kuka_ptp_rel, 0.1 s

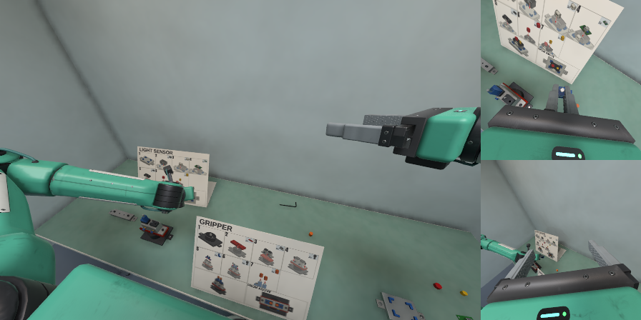R joints 69 38 -21 142 -108 86 45, 437 -103 1506, 64 70 -32, 71 -69 -11, 110. L joints 94 70 -123 135 -151 78 108, 486 366 1093, 57 29 -77, 44 -90 -1, 11. Torso joints 836. Base. Head 15 40. Camera 138 23 1638, 74 20 -64, 26 -96 0

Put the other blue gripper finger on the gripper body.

R: PTP_REL {A1 -0.06, A2 0.06, A3 0.09, A4 0.01, A5 0.06, A6 -0.03, A7 -0.04}
L: PTP_REL {A1 -0.09, A2 4.75, A3 -0.88, A4 0.62, A5 -2.06, A6 -4.19, A7 -4.57}
L: GRIP(0.0)
